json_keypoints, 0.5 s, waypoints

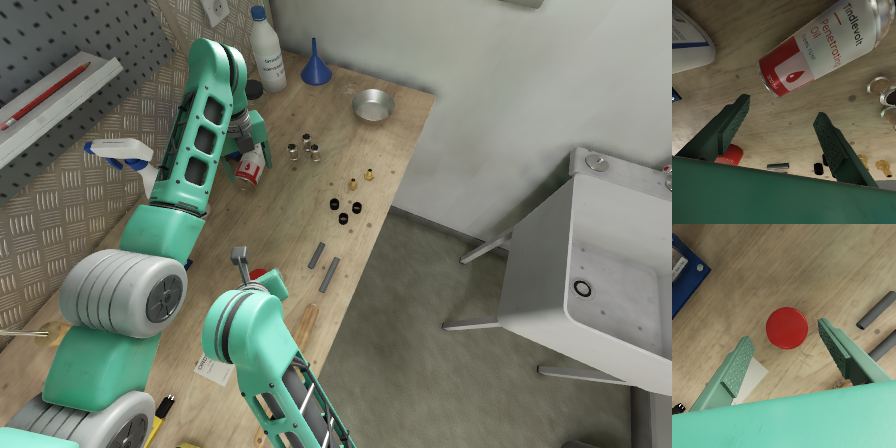R 281 231 974, 24 40 -88, 86 -52 0, 86. L 514 399 993, -14 -3 -99, 85 -51 -11, 86. Base. Camera 254 27 1528, 38 19 -91, 45 -89 0
{"right": {"points": [251.7, 183.1, 1079.5, 235.5, 258.8, 973.5, 326.2, 203.9, 973.5]}, "left": {"points": [531.2, 402.7, 1111.5, 559.3, 372.1, 987.1, 469.1, 426.6, 998.4]}, "base": [0.0, 0.0, 0.000]}

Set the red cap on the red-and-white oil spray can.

{"right": {"points": [252.3, 183.2, 1079.7, 236.0, 258.9, 973.8, 326.6, 204.0, 973.7]}, "left": {"points": [577.3, 453.6, 1105.2, 576.9, 399.0, 985.9, 538.0, 497.6, 988.0]}}
